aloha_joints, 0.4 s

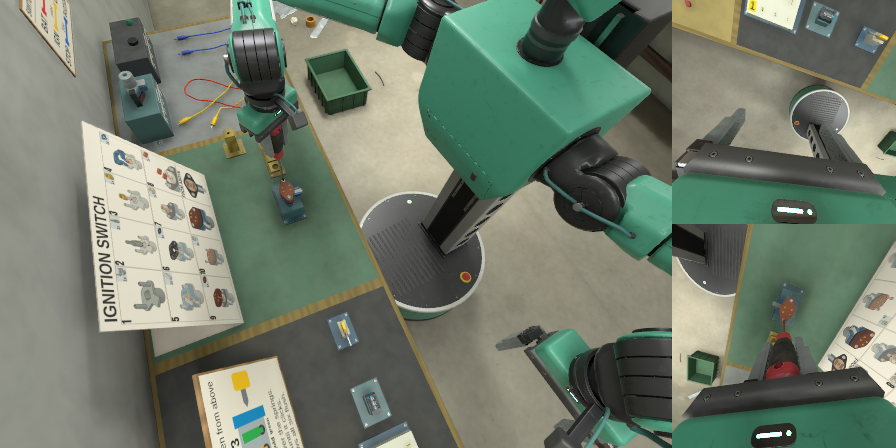R joints 102 43 -84 113 104 -99 -41, 505 -169 211, 0 0 -100, 92 39 0, 32. L joints 9 105 14 126 116 -99 39, 372 422 255, 0 0 -100, 0 -100 0, 110. Torso joints 579. Base. Camera 631 279 765, -24 -37 -90, -87 49 3
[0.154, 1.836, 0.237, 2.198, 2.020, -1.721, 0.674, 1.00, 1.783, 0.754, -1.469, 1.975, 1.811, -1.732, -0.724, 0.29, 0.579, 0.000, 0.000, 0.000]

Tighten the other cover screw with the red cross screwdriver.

[0.153, 1.838, 0.238, 2.197, 2.021, -1.720, 0.673, 1.00, 1.841, 0.756, -1.542, 1.970, 1.842, -1.688, 0.243, 0.07, 0.579, 0.000, 0.000, 0.000]
